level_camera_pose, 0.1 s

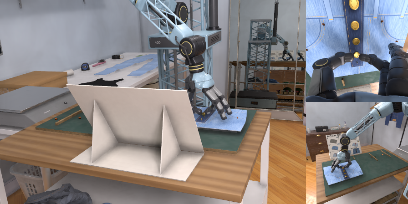R 177 468 1337, 12 99 -8, 85 -14 -50, 11, tips 0 -19 158, 30 97 176, 0 15 160, -30 95 176. Base. Camera 520, -2 29 96, 100 7 0
R544617584512599492585486450011t500500500i500500500m500500500r500500500 B500500500

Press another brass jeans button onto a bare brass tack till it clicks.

R544617584512599492585486450000t500507496m500489495
